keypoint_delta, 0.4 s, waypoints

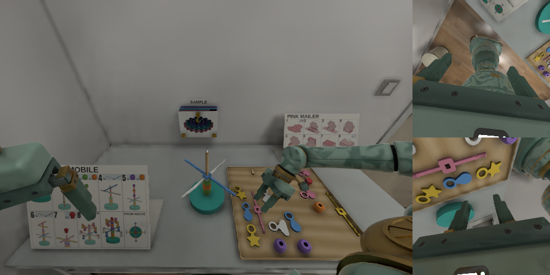R 199 496 302, -49 83 -27, 11 -24 -96, 47. L -233 218 92, 0 100 -1, 89 0 46, 110. Base. Head -27 34. Camera 616, 0 57 82, 100 0 0

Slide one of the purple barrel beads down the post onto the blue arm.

R594551393451463526468496525 L500500500500500500500500500 B500500500
